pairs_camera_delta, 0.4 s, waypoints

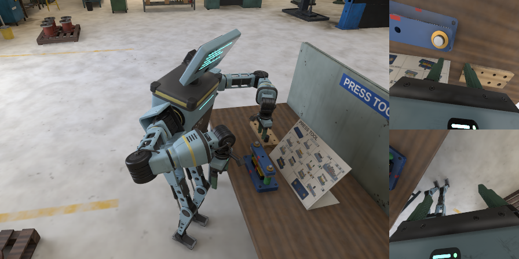R 107 193 1032, 1 80 60, -46 54 -70, 110. L 397 28 1474, 1 80 60, -15 -59 80, 49. Base. Camera 1087, 0 -80 -60

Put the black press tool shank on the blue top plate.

R: position x=+0 y=+0 z=+0 | L: position x=+73 y=-28 z=+115 rotation rx=+0.1 ry=+0.0 rz=+0.0 | base forward=+0 left=+0 turn_left=+0.0
